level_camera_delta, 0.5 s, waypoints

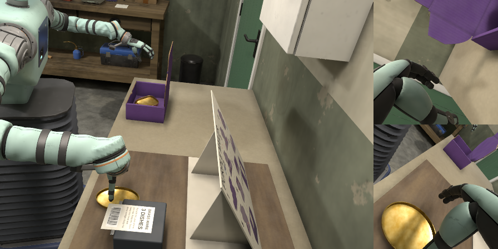R -128 581 608, 0 100 1, 8 -1 100, 81, tips 13 -18 99, 18 97 99, 3 98 101. L -151 527 1439, 48 87 11, -84 42 34, 56, tips 13 -5 105, 17 -73 106, 3 -73 105. Base. Camera 657, 5 53 85, 99 -10 0

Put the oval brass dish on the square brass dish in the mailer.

R497554502502483500500t500514505i500493503m500495501 L500500500t500500500i500500500m500499501 B500500500
